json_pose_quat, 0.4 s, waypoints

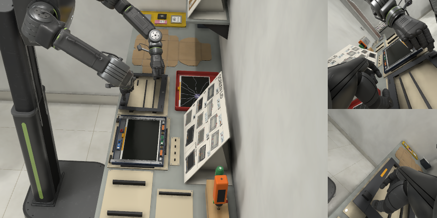R 329 57 68, 0 0 -100, -8 100 0, 18, tips 13 18 105, 13 60 105, 5 37 62, -8 34 56, -18 33 50. L 463 149 110, 0 -26 -96, -18 95 -26, 17, tips 14 -19 90, 14 -61 92, 6 -36 63, -8 -34 55, -18 -33 50. Base. Camera 556 -1558 1340, -2 77 -64, 100 4 2
{"right": {"position": [0.329, 0.057, 0.068], "rotation": [0.001, -0.042, 0.999, -0.001], "gripper": 0.018, "thumb": [0.013, 0.018, 0.105], "index": [0.013, 0.060, 0.105], "middle": [0.005, 0.037, 0.062], "ring": [-0.008, 0.034, 0.056], "little": [-0.018, 0.033, 0.050]}, "left": {"position": [0.463, 0.149, 0.110], "rotation": [0.011, 0.088, -0.987, 0.132], "gripper": 0.017, "thumb": [0.014, -0.019, 0.090], "index": [0.014, -0.061, 0.092], "middle": [0.006, -0.036, 0.063], "ring": [-0.008, -0.034, 0.055], "little": [-0.018, -0.033, 0.050]}, "base": [0.000, 0.000, 0.000]}

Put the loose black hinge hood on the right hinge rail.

{"right": {"position": [0.330, 0.053, 0.068], "rotation": [0.001, -0.042, 0.999, 0.002], "thumb": [0.013, 0.018, 0.104], "middle": [0.005, 0.036, 0.062], "ring": [-0.008, 0.034, 0.055], "little": [-0.018, 0.033, 0.051]}, "left": {"position": [0.464, 0.145, 0.110], "rotation": [0.012, 0.088, -0.988, 0.130], "gripper": 0.018, "index": [0.014, -0.061, 0.091]}, "base": [0.000, 0.003, -0.001]}
